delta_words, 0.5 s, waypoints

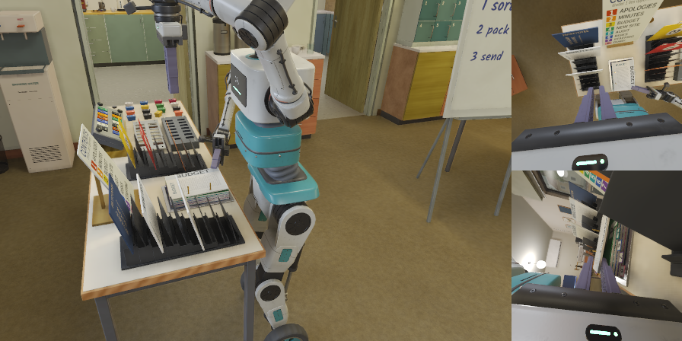R -147 675 1216, -5 12 -99, -6 99 12, 18. L -214 273 939, 0 100 -1, -35 0 94, 14. Base. Camera 1540, 1 49 87, 100 -3 0

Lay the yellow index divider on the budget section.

R left 3 away 18 L tipaway 0 B500500500
